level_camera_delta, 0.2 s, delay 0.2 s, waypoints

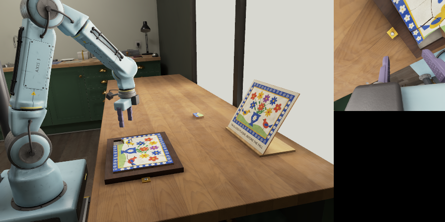R -167 318 929, 0 100 0, -28 0 -96, 65. Base. Camera 397, -2 30 95, 100 5 0

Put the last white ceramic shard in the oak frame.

R500500501500498499500 B500607500
